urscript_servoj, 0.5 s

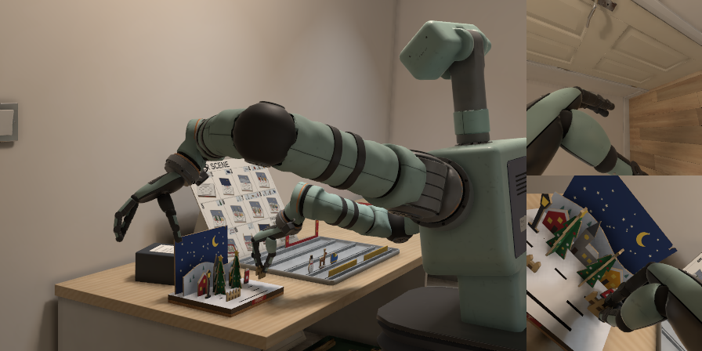R joints 57 29 -47 104 57 -111 99, 546 -58 68, 5 0 -100, 100 -1 5, 0, tips 13 33 104, 18 44 106, 3 45 105. L joints 101 90 -88 114 106 -122 120, 478 432 232, -23 29 -93, -73 -68 -3, 81, tips 13 10 103, 18 -89 104, 3 -90 105. Torso joints 215. Base. Camera -348 1404 508, 52 -84 -13, -85 -53 4
servoj([0.9993, 0.5065, -0.8147, 1.8065, 0.9892, -1.9418, 1.7268]) # right
rq_move(255) # right
set_thumb([0.013, 0.033, 0.104]) # right
set_index([0.018, 0.044, 0.106]) # right
set_middle([0.003, 0.045, 0.105]) # right
servoj([1.7619, 1.5761, -1.5356, 1.9811, 1.8453, -2.1245, 2.1031]) # left
rq_move(0) # left
set_thumb([0.013, 0.010, 0.103]) # left
set_index([0.018, -0.089, 0.104]) # left
set_middle([0.003, -0.090, 0.105]) # left
set_torso([0.215])
set_base([0.000, 0.000, 0.0000])

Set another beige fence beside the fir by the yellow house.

servoj([1.0063, 0.4477, -0.8508, 1.7477, 0.9292, -1.9079, 1.7332]) # right
rq_move(253) # right
set_thumb([0.015, 0.045, 0.100]) # right
set_index([0.018, 0.041, 0.105]) # right
set_middle([0.003, 0.042, 0.104]) # right
servoj([1.7616, 1.5763, -1.5354, 1.9810, 1.8452, -2.1237, 2.1024]) # left
set_thumb([0.013, 0.011, 0.103]) # left
set_base([0.000, 0.000, 0.0003])
